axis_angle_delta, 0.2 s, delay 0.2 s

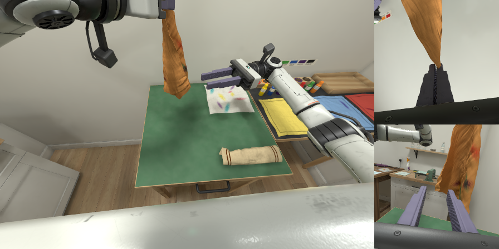R 514 -115 1056, -19 98 -1, 98 19 0, 42. L 550 -2 1252, 85 -48 -22, 50 87 0, 2. Base. Head -6 54. Camera 142 -7 1323, 58 -6 -81, -10 -100 0

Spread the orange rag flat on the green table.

right position: 0.5 4.3 -0.2; rotation: -0.12 0.01 0.99 4.8; gripper: 4.2
left position: 0.0 0.0 0.0; rotation: -0.17 -0.32 -0.93 0.1; gripper: 0.4
base: 0.0 0.0 0.0
head: -0.1 0.0
